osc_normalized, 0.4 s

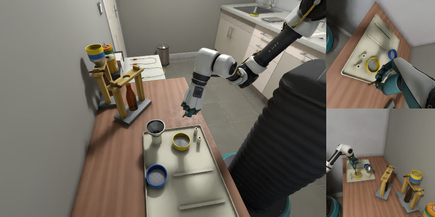R 408 -315 165, 3 -41 -91, 63 72 -30, 5, tips 15 37 124, 24 55 125, 6 58 125, -10 43 56, -22 42 50. Base. Camera 740 25 619, -37 -63 -69, -85 53 -3

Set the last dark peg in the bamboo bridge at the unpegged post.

[0.021, -0.298, 0.074, -0.379, 0.049, 0.236, 1.00, 0.000, 0.000, 0.000, 0.000, 0.000, 0.000, 0.000, 0.000, 0.000, 0.000, 0.000, 0.000, 0.000, 0.000, 0.000, 0.000, 0.000, 0.000]
